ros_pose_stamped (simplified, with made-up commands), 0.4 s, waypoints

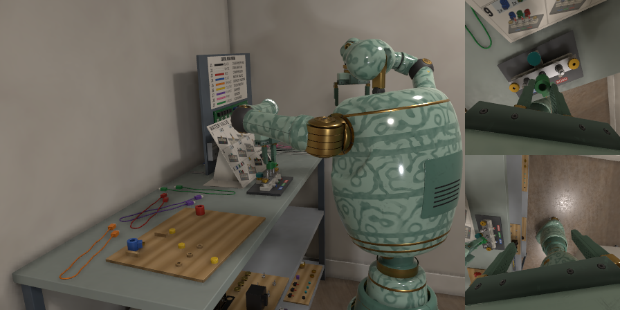R 408 -236 332, 0 0 -100, -57 -82 0, 110. L 564 76 117, 0 -2 -100, 2 -100 2, 31. Base. Camera -746 1047 537, 83 -50 -23, -53 -85 -6
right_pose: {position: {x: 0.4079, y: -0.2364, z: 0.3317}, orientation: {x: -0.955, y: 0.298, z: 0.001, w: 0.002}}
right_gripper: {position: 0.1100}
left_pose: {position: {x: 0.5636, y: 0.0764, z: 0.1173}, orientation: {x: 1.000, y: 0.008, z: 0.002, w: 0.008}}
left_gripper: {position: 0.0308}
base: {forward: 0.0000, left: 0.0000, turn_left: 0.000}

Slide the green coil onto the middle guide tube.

left_pose: {position: {x: 0.5629, y: 0.0758, z: 0.1064}, orientation: {x: 1.000, y: 0.008, z: 0.002, w: 0.008}}
left_gripper: {position: 0.0004}
base: {forward: -0.0001, left: 0.0001, turn_left: 0.000}
